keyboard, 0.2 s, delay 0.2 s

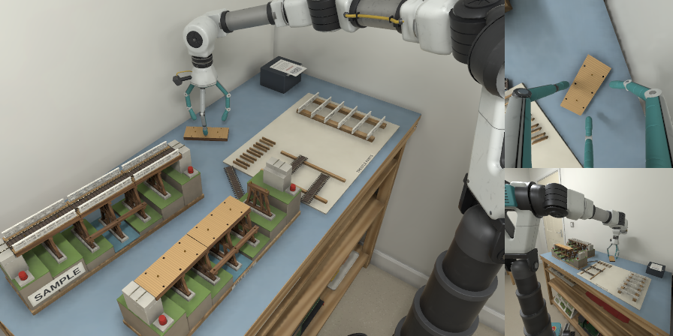R -140 777 1116, 1 100 -1, 5 1 100, 93, tips 0 -52 200, 46 27 199, -47 27 199. Base. Camera 817, 0 66 75, 100 0 0

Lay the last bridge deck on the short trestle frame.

> f1 s1 x1
